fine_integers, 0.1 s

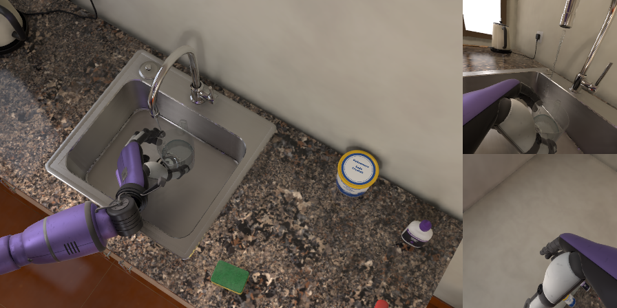R 668 -42 1530, -6 100 3, 97 5 24, 168, tips 26 -19 216, 37 182 218, 7 183 219, -22 184 213, -49 181 180. L 582 801 851, 65 32 -69, 44 -90 0, 109, tips 27 -13 218, 41 -152 219, 11 -145 219, -18 -75 98, -39 -73 89. Camera 659 24 2668, 6 37 -93, 98 -21 -2
66823,-4244,153012,-10065,-13822,-13613,16800,2621,-1851,21619,3684,18236,21831,697,18311,21929,-2190,18381,21281,-4910,18073,18003,58175,80109,85144,-26669,-6152,-11395,10876,2709,-1346,21805,4089,-15172,21925,1063,-14512,21855,-1803,-7480,9793,-3920,-7321,8936

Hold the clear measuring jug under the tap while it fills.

66836,-4228,153005,-10065,-13829,-13614,16800,2613,-1849,21619,3689,18233,21832,691,18310,21930,-2195,18379,21282,-4913,18070,18005,57271,79741,86071,-26677,-6154,-11385,12631,2709,-346,21805,4089,-16172,21925,1063,-15912,21855,-1704,-6980,10293,-3820,-7021,9536
